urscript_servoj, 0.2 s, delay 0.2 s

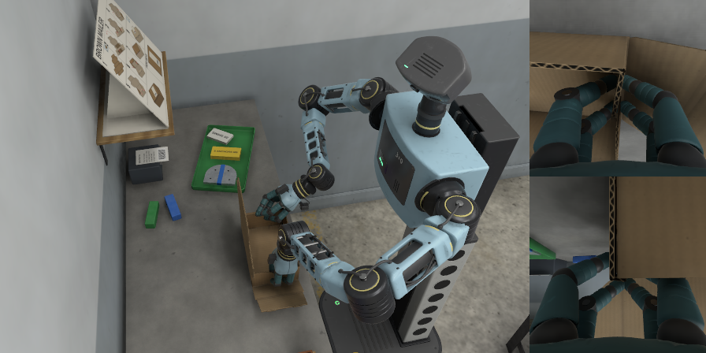R joints 43 52 -89 131 -12 -79 2, 445 -141 70, 82 -1 -57, 1 100 0, 3, tips 18 -10 128, 19 10 127, -19 11 135, -19 3 128. L joints 84 32 -111 106 69 -62 -9, 442 74 26, 16 -9 -98, 0 100 -9, 0, tips 18 8 131, 19 -7 128, -19 -4 130, -19 9 130. Torso joints 727. Base. Camera 624 830 1249, -13 -69 -72, -98 20 -1
servoj([0.7434, 0.9044, -1.5479, 2.2843, -0.2117, -1.3874, 0.0339]) # right
rq_move(247) # right
set_thumb([0.018, -0.010, 0.128]) # right
set_index([0.019, 0.010, 0.127]) # right
set_middle([-0.019, 0.011, 0.135]) # right
set_ring([-0.019, 0.003, 0.128]) # right
servoj([1.4660, 0.5593, -1.9296, 1.8426, 1.2056, -1.0842, -0.1640]) # left
rq_move(255) # left
set_thumb([0.018, 0.008, 0.131]) # left
set_index([0.019, -0.007, 0.128]) # left
set_middle([-0.019, -0.004, 0.130]) # left
set_ring([-0.019, 0.009, 0.130]) # left
set_torso([0.727])
set_base([0.000, 0.000, 0.0000])

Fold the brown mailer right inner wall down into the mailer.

servoj([0.7444, 0.8852, -1.5434, 2.2905, -0.2000, -1.4215, 0.0231]) # right
rq_move(225) # right
set_thumb([0.018, -0.015, 0.129]) # right
set_index([0.019, 0.015, 0.127]) # right
set_middle([-0.019, 0.016, 0.134]) # right
set_ring([-0.019, -0.002, 0.129]) # right
servoj([1.4706, 0.5790, -1.9301, 1.8565, 1.2066, -1.0836, -0.1718]) # left
rq_move(237) # left
set_thumb([0.018, 0.014, 0.131]) # left
set_index([0.019, -0.012, 0.129]) # left
set_middle([-0.019, -0.010, 0.131]) # left
set_ring([-0.019, 0.014, 0.130]) # left
set_base([0.000, 0.000, -0.0005])
